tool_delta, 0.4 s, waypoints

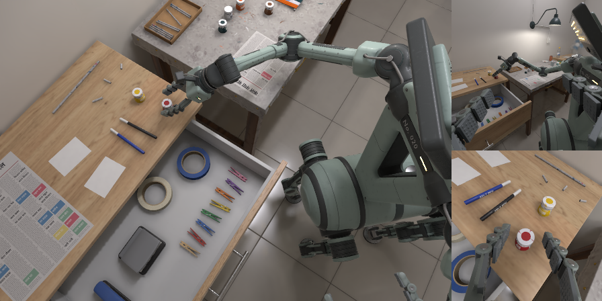R -176 865 497, -75 67 -1, -1 0 100, 62. L 240 619 -10, -27 7 96, 93 -25 28, 116. Camera 1065, 0 93 36, 100 0 0

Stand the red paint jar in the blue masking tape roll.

R500500501501500499464 L501500500
